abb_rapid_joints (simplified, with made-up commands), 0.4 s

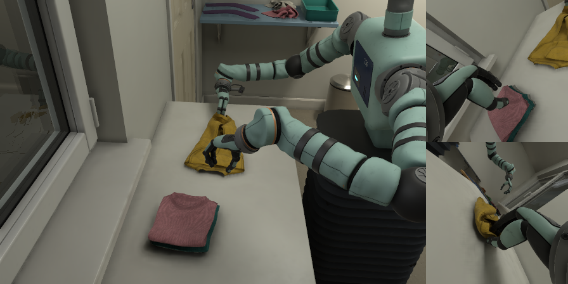R joints 36 38 -19 69 140 -89 -67, 517 -179 824, 11 56 -82, -3 83 56, 14, tips 13 26 104, 18 53 105, 3 53 105. L joints 30 85 -19 121 87 -58 38, 486 303 978, 13 -6 -99, -90 41 -14, 28, tips 12 -19 104, 17 -60 105, 3 -60 105. Torso joints 231. Base. Camera 451 1002 1542, 7 -81 -58, -100 -9 1
T_ROB_R: MoveAbsJ [36.0,37.7,-18.7,69.0,140.4,-89.2,-67.0], v10, fine, tool0;
T_ROB_R: g_MoveTo 14.5;
T_ROB_R: Set_thumb [12.6,25.7,104.4];
T_ROB_R: Set_index [17.8,52.9,105.4];
T_ROB_R: Set_middle [3.2,52.7,105.0];
T_ROB_L: MoveAbsJ [29.6,84.9,-19.2,121.0,87.0,-58.4,37.9], v10, fine, tool0;
T_ROB_L: g_MoveTo 27.8;
T_ROB_L: Set_thumb [12.4,-19.3,104.2];
T_ROB_L: Set_index [17.4,-59.5,105.2];
T_ROB_L: Set_middle [3.4,-59.9,104.8];
Set_torso [231.5];
Set_base [0.0,0.0,0.0];

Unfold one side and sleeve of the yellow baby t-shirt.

T_ROB_R: MoveAbsJ [35.8,38.6,-18.5,69.8,140.2,-89.3,-66.7], v20, fine, tool0;
T_ROB_R: g_MoveTo 24.6;
T_ROB_R: Set_thumb [12.6,21.6,104.5];
T_ROB_R: Set_index [17.8,57.0,105.4];
T_ROB_R: Set_middle [3.2,57.3,105.0];
T_ROB_L: g_MoveTo 28.0;
T_ROB_L: Set_thumb [12.6,-19.1,104.2];
T_ROB_L: Set_index [17.4,-60.1,105.2];
T_ROB_L: Set_middle [3.4,-60.0,104.8];
Set_base [0.0,-0.1,0.0];
